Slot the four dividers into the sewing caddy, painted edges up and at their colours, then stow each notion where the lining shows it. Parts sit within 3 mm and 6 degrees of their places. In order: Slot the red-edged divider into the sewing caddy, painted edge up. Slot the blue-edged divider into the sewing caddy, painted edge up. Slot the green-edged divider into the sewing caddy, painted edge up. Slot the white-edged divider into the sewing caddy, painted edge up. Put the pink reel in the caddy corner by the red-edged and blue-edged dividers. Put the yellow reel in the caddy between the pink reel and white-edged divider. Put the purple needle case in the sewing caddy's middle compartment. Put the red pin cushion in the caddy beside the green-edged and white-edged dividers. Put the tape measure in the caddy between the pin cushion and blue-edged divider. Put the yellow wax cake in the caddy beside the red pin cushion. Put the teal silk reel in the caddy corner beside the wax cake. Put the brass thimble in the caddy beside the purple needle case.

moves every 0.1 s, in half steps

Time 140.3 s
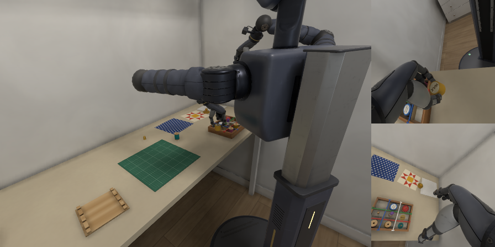C525 R582533514500600500450500587096t515488623i521606624m504606625r487607622l472604602e672508492 L544606473500600499401500514016t515476624i516433625m507457565r490459558l478459553e459533436

L569496603500462500500m500499498r500499498l500499498e560488573
L569500603502462499500e569484572
L571500602502462499500
L571502602502462499500m500499499r499498499
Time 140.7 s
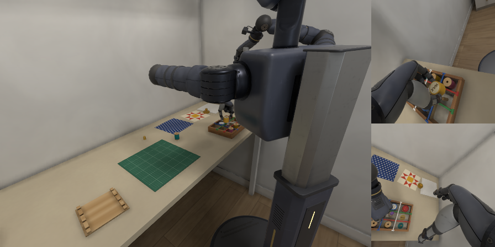C525 R582533514500600500450500587096t515488623i521606624m504606625r487607622l472604602e672508492 L560605495501600499401500485017t515476624i516433625m507456564r490458556l478458551e474531451

L569502603503462501500
L566504598503464501500e587490553
L561510589503466501500e587494546
L549522571503472501500e572506534
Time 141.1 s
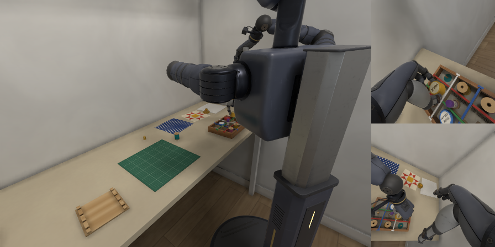C525 R582534514500600500450500587096t515488623i521606624m504606625r487607622l472604602e672508492 L575606516501600499409500459017t515476624i516433625m507455563r490457555l478458551e493530463

L530540545500482500500e551524519
L513546523502492499500e531526511
L501540509e515522505
L498522501e503516501
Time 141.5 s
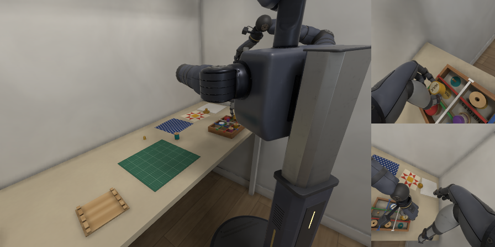C525 R582534514500600500450500587096t515488623i521606624m504606625r487607622l472604602e672508492 L579614523501600499412501452017t515476624i516433625m507455563r490457555l478458551e501535466

L499508498
hold
L500500500
hold
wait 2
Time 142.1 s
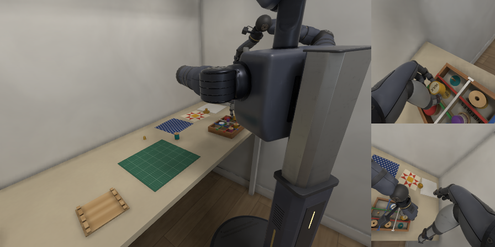C525 R582533514500600500450500587096t515488623i521606624m504606625r487607622l472604602e672508492 L579615523501600500412501452017t515476624i516433625m507455563r490457555l478458551e501536466

L498500501501498502500
L498504501
L497506499501500502500
L497510499
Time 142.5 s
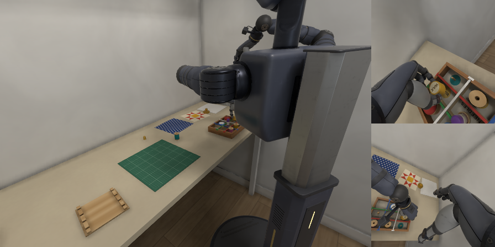C525 R582533514500600500450500587096t515488623i521606624m504606625r487607622l472604602e672508492 L579616523500600500413500451017t515476624i516433625m507455563r490457555l478458551e501535466

L498510501
L500512500
L500510500
L500510500
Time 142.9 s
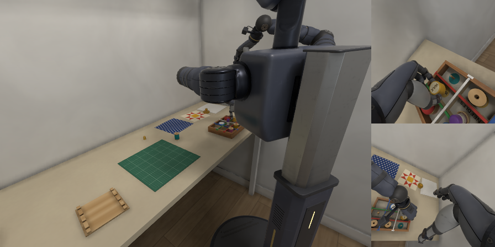C525 R582533514500600500450500587096t515488623i521606624m504606625r487607622l472604602e672508492 L578619523500600500413500451017t515476624i516433625m507455563r490457555l478458551e502537466

L500510500
L500512500
L500512500
L499510498
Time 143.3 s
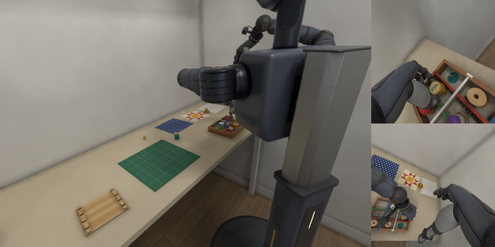C525 R582533514500600500450500587096t515488623i521606624m504606625r487607622l472604602e672508492 L578621523500600500413500451017t515476624i516433625m507455563r490457555l478458551e502539466

L499510498
L500510500
L500510500
L500510500
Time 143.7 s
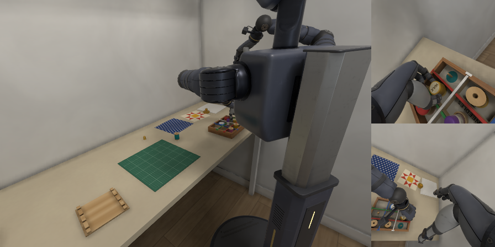C525 R582533514500600500450500587096t515488623i521606624m504606625r487607622l472604602e672508492 L578624523500600500413500451017t515476624i516433625m507455563r490457555l478458551e503541466

L500508500
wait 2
Lt500494499i500506499
L500500500t500501500i500501500
Lt500502500i500498500
L498496501t500503500i500497500
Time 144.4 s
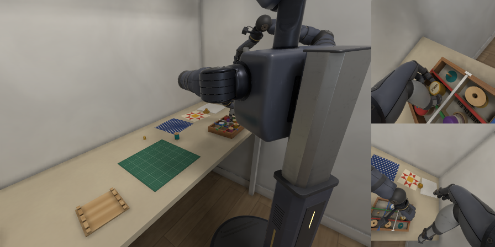C525 R582534514500600500450500587096t515488623i521606624m504606625r487607622l472604602e672508492 L578624523500600500413500451020t515478624i515431625m507455563r490457555l478458551e503542466

L500486500t500503500i500496500
L497470499
L487450494t500501500i500497500m500501505r500501502l500500502e482452498
L472436487m500502507r500502506l501502505e467444493
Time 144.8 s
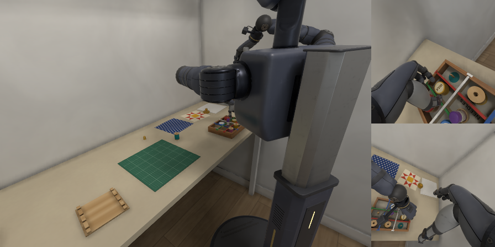C525 R582533514500600500450500587096t515488623i521606624m504606625r487607622l472604602e672508492 L576616523500600501413500451024t515480624i515428626m507456565r490458557l478458552e501536465

L444444477m500502507r500502505l501503505e438456478
L416466466t500499500m500500506r500501507l501502505e418468463
L396484458m500500505r500501505l500500503e409480452
L388496453l500500502e403496439
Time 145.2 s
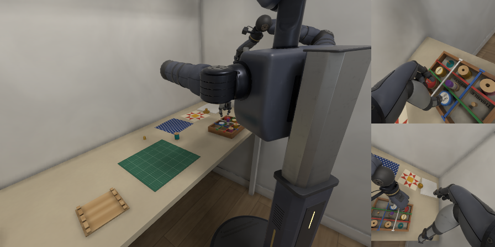C525 R582534514500600500450500587096t515488623i521606624m504606625r487607622l472604602e672508492 L560610516500600501413500451023t515480624i515427626m507457572r490459564l479460557e484528458

L384500454500502500500r500500502l500500502e409502433
L386500453
L386500453r500500501
L386502453l501501501e426514417
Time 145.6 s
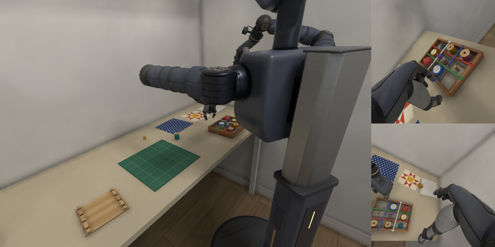C525 R582533514500600500450500587096t515488623i521606624m504606625r487607622l472604602e672509492 L531609505500600501412501452023t515480624i515427626m507457574r490460566l478460559e464530441

L384502454e438510416
L385500456e446510414
L387502455e454510415
L387500455498502501500
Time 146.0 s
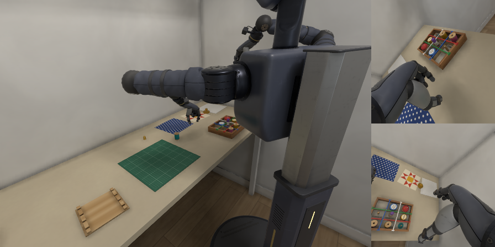C525 R582534514500600500450500587096t515488623i521606624m504606625r487607622l472604602e672508492 L506610495500600501412501452023t515480624i515427626m507457574r490460566l479461560e451532422

L387500455
L393506457
L416520466e488506456
L440532477
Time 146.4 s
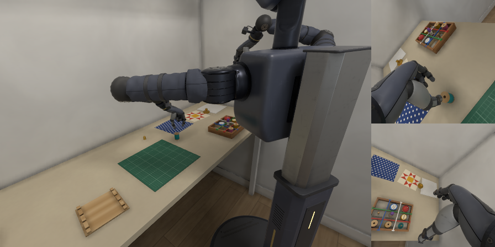C525 R582533513500600500450500587096t515488623i521606624m504606625r487607622l472604602e672508492 L485612486500600501412501453023t515480624i515427626m507457574r490460566l479461560e446534407

L469532489
L491526497
L498514501
L500504500
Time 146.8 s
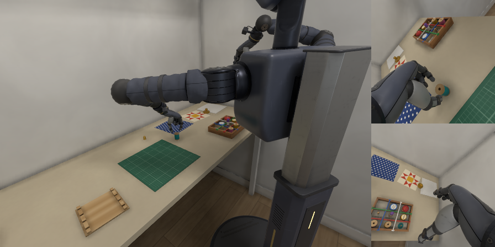C525 R582533514500600500450500587096t515488623i521606624m504606625r487607622l472604602e672508492 L482617486500600501412500453023t515480624i515427626m507457574r490460566l479461560e446537406

hold
hold
L500506500t500502500i500498500
L501514502499500498500
L501524502
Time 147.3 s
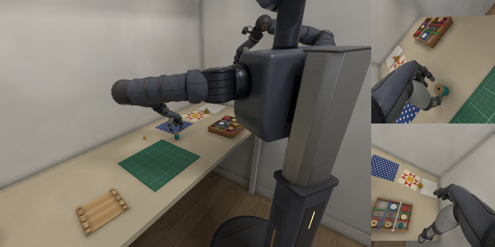C525 R582533514500600500450500587096t515488623i521606624m504606625r487607622l472604602e672508492 L482619486500600500412500453024t515481624i515425626m507457574r490460566l479461560e446538407

L501530502
L503526501
L502516503
L501508502498500501500
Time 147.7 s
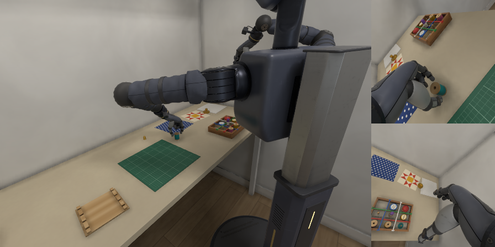C525 R582533514500600500450500587096t515488623i521606624m504606625r487607622l472604602e672508492 L482624486500600500412501453025t515481624i515425626m507457574r490460566l479461560e447540408

hold
L500500500500500500500
hold
Lt500495500i500505500
Lt500494500
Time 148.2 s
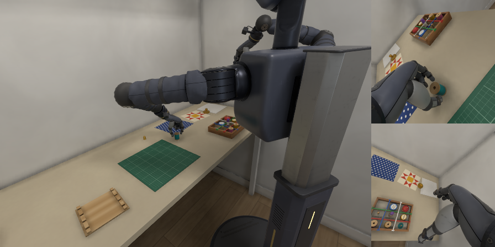C525 R582533514500600500450500587096t515488623i521606624m504606625r487607622l472604602e672508492 L482624486500600500412500453022t515479624i515427626m507457574r490460566l479461560e447540409

Li500506500
Lt500495500i500506500
Lt500496500i500506500
Lt500496500i500506500
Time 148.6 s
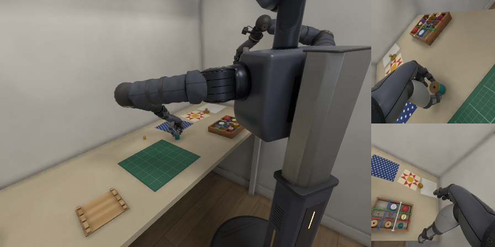C525 R582533514500600500450500587096t515488623i521606624m504606625r487607622l472604602e672508492 L482624486500600500412500453015t515475625i515432626m507457574r490460566l479461560e447540409

Lt500498499i500503499
Lt501492498i501508498m500500498r500500498l500499498
Lt501487496i502513496m500500497r500500497l500500497
Lt501485496i502514496l501500497
